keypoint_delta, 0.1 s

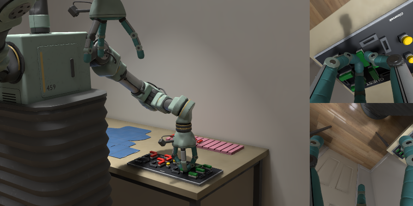R -121 82 1025, 0 100 0, 58 0 81, 142, tips 0 -82 147, 71 41 147, -71 41 147. L 96 555 1402, 0 100 -1, -76 1 65, 5, tips 0 13 145, 5 -8 143, -5 -8 142. Base. Camera 590, -1 21 98, 100 3 0

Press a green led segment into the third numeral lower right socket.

R501500499499501501499501501 L499519499470499526528500477t500465473i466525459m533524462 B500500500
